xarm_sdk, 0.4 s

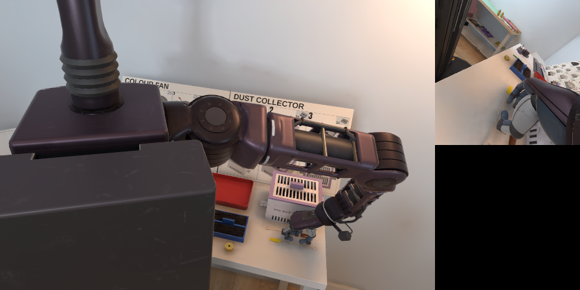R 174 -451 8, 3 5 -100, 43 90 6, 8, tips 15 25 91, 15 54 92, 6 36 62, -8 33 56, -18 32 50. Base. Camera -360 -62 722, 81 -22 -55, -23 -97 5
arm.set_servo_cartesian([174.1, -451.2, 7.8, 176.5, 0.2, 154.2])
arm.set_gripper_position(82)
arm.move_thumb(14.7, 24.7, 90.7)
arm.move_index(14.7, 54.0, 91.8)
arm.move_middle(5.7, 36.1, 62.0)
arm.move_ring(-8.4, 33.5, 55.6)
arm.move_little(-18.3, 32.5, 50.2)
base.move(0.0, 0.0, 0.0)

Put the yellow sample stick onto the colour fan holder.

arm.set_servo_cartesian([173.4, -449.8, 2.3, 176.5, 0.2, 154.1])
arm.set_gripper_position(87)
arm.move_thumb(14.7, 24.5, 90.8)
arm.move_index(14.7, 54.0, 91.7)
arm.move_middle(5.7, 36.2, 62.2)
arm.move_ring(-8.5, 33.4, 55.6)
arm.move_little(-17.8, 32.9, 49.5)
base.move(0.0, 0.2, 0.0)
